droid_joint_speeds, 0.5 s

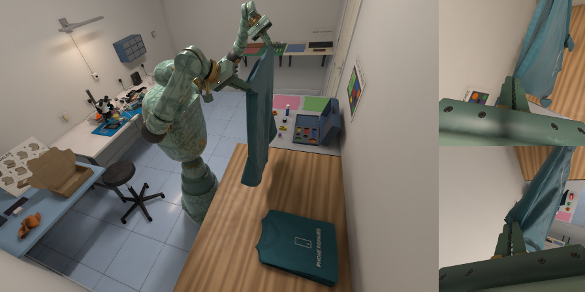R joints 133 42 -76 65 -101 103 94, 530 -241 1557, 60 52 -60, -77 20 -60, 4. L joints 118 33 -45 66 130 -122 -7, 533 214 1556, 60 -51 -61, -77 -19 -61, 3. Torso joints 418. Base. Camera 722 -871 1884, -35 66 -67, 93 35 -14

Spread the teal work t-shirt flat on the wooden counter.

[0.00, 0.00, 0.00, 0.00, 0.00, 0.00, 0.00, 0.97, 0.00, 0.00, 0.00, 0.00, 0.00, 0.00, 0.00, 0.97, 0.000, 0.000, 0.000, 0.000]
